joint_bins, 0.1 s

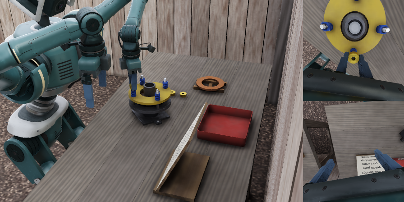R joints 152 55 -122 101 -54 105 -148, 376 -299 349, -1 -1 -100, -16 99 -1, 110. L joints 132 29 -119 127 -63 66 117, 321 93 162, 0 0 -100, 57 -82 0, 27. Torso joints 382. Base. Camera 862 -1167 898, -30 81 -51, 94 33 -3

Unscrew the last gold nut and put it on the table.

128 128 128 127 128 128 128 255 137 123 121 126 138 123 164 3 127 128 128 128
